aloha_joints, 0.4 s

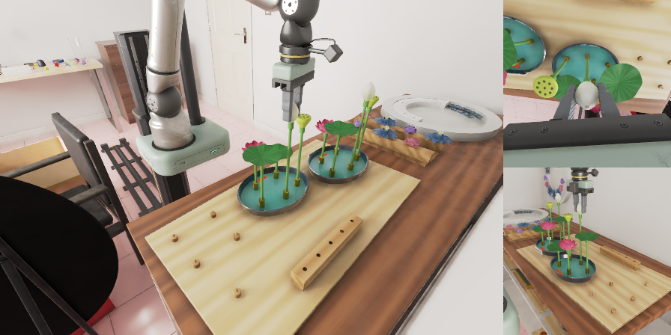R joints -20 15 -4 94 1 71 2, 505 142 298, 0 0 -100, 24 -97 0, 31. Torso joints 497. Camera 894 -286 532, -65 50 -56, 62 78 -3
[-0.349, 0.261, -0.067, 1.648, 0.023, 1.234, 0.033, 0.28, 0.497]

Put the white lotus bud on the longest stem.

[-0.349, 0.263, -0.066, 1.645, 0.023, 1.234, 0.035, 0.39, 0.497]
